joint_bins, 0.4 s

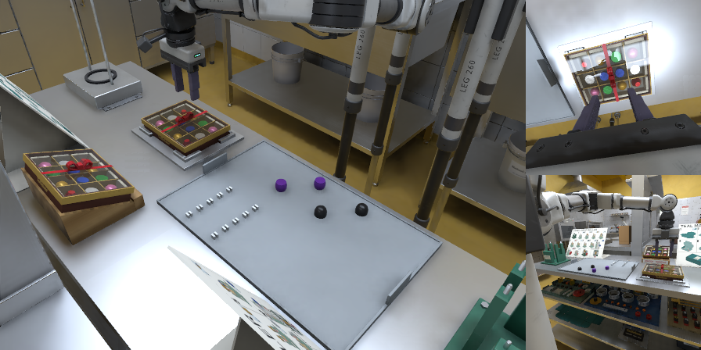R joints -9 106 96 98 75 82 97, 646 -333 126, 0 0 -100, -7 -100 0, 50. Torso joints 615. Camera 1209 397 604, -59 -50 -63, -66 75 1

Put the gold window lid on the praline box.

122 137 103 148 117 144 107 116 129
